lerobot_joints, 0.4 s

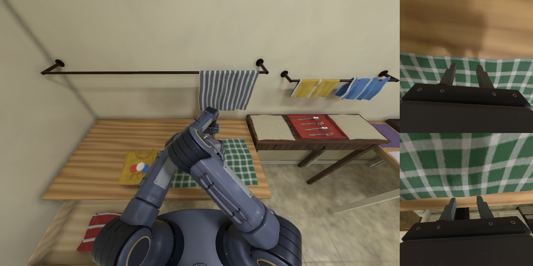R joints -56 75 -55 107 50 60 -23, 342 -76 865, -37 0 -93, 2 -100 -1, 46. L joints -18 97 34 14 -54 81 31, 647 -66 864, 0 0 -100, 0 -100 0, 45. Torso joints 586. Base. Head 0 49. Camera 52 0 1597, 66 0 -75, 0 -100 0
{"right_j1.pos": -56.0, "right_j2.pos": 75.5, "right_j3.pos": -55.3, "right_j4.pos": 106.8, "right_j5.pos": 50.4, "right_j6.pos": 60.4, "right_j7.pos": -22.7, "right_grip.pos": 42, "left_j1.pos": -18.0, "left_j2.pos": 96.6, "left_j3.pos": 33.9, "left_j4.pos": 14.3, "left_j5.pos": -53.9, "left_j6.pos": 81.3, "left_j7.pos": 30.6, "left_grip.pos": 41, "t1.pos": 585.9, "forward.pos": 0.0, "left.pos": 0.0, "turn_left.pos": 0.0, "pan.pos": 0.0, "tilt.pos": 48.8}

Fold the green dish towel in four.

{"right_j1.pos": -54.8, "right_j2.pos": 76.9, "right_j3.pos": -54.7, "right_j4.pos": 106.4, "right_j5.pos": 51.8, "right_j6.pos": 59.6, "right_j7.pos": -22.9, "right_grip.pos": 42, "left_j1.pos": -18.7, "left_j2.pos": 98.6, "left_j3.pos": 33.9, "left_j4.pos": 11.7, "left_j5.pos": -53.9, "left_j6.pos": 81.1, "left_j7.pos": 29.8, "left_grip.pos": 41, "t1.pos": 587.3, "forward.pos": -0.1, "left.pos": 0.0, "turn_left.pos": 0.0, "pan.pos": -0.1, "tilt.pos": 48.7}
